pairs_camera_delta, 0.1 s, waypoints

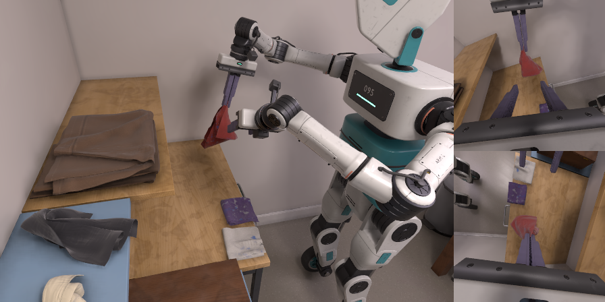R -2 -172 1054, -25 86 45, -93 -9 -35, 2. L 44 -67 915, -34 9 94, 94 6 33, 61. Base. Camera 1575, 3 -83 -55

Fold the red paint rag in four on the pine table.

R: position x=+0 y=+0 z=+1 rotation rx=+0.0 ry=+0.5 rz=+0.1 grip=-2 | L: position x=+0 y=+1 z=+0 rotation rx=-0.8 ry=-0.2 rz=+0.2 | base forward=+0 left=+0 turn_left=+0.0
